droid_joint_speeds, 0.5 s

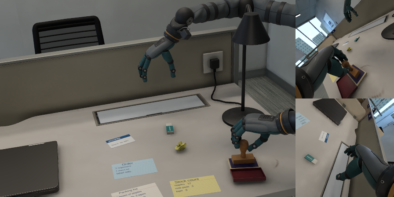R joints 100 50 -98 70 -103 61 -151, 597 -319 159, -3 -4 -100, 99 -11 -2, 83, tips 15 -3 125, 21 96 125, 4 96 125, -12 96 122, -28 97 106. L joints 64 60 -85 121 32 -25 43, 452 61 74, 30 -30 -90, -64 63 -43, 22, tips 16 -28 125, 21 -64 126, 4 -65 126, -12 -58 122, -27 -60 109. Torso joints 624. Camera 926 1029 726, -19 -89 -42, -97 24 -7

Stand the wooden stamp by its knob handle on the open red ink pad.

[0.00, 0.00, 0.00, 0.00, 0.00, 0.00, 0.00, 0.13, 0.000, 0.000, 0.000, 0.000, 0.000, 0.000, 0.000, 0.000, 0.000, 0.000, 0.000, 0.000, 0.000, 0.000, 0.000, 0.02, 0.00, 0.00, 0.00, 0.02, -0.01, -0.01, 0.74, -0.001, 0.018, 0.003, 0.000, -0.011, 0.002, 0.000, -0.009, 0.002, 0.000, -0.005, 0.000, 0.000, -0.005, 0.000, 0.000]
